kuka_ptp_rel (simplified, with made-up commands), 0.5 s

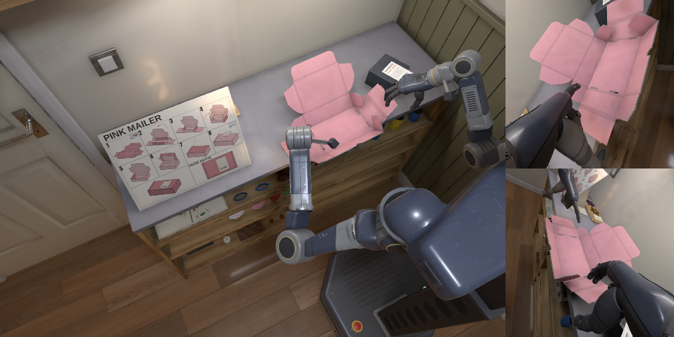R joints 33 34 -27 104 47 -102 -32, 477 -176 964, 1 2 -100, 65 76 3, 69, tips 15 7 124, 23 91 125, 6 90 126, -10 40 66, -22 39 59. L joints 55 46 -67 98 51 -82 -10, 494 201 905, -10 7 -99, -81 58 12, 96, tips 17 31 114, 27 -145 95, 5 -34 70, -9 -37 58, -21 -38 54. Torso joints 591. Base. Camera -21 584 1961, 44 -17 -88, -43 -90 -4

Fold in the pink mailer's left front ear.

R: PTP_REL {A1 -15.32, A2 1.71, A3 -5.65, A4 -5.91, A5 -15.16, A6 11.29, A7 19.93}
R: GRIP(62.3)
R: SET_thumb({thumb_x -0.1, thumb_y 1.8, thumb_z -0.1})
R: SET_index({index_x 0.0, index_y -1.1, index_z 0.0})
R: SET_middle({middle_x 0.0, middle_y 1.6, middle_z 0.0})
R: SET_ring({ring_x 0.0, ring_y 0.5, ring_z 0.7})
L: PTP_REL {A1 17.21, A2 -3.44, A3 -4.11, A4 9.23, A5 6.02, A6 -9.52, A7 -15.48}
L: SET_index({index_x 0.2, index_y 1.5, index_z 2.3})
L: SET_middle({middle_x 0.0, middle_y -5.1, middle_z -5.4})
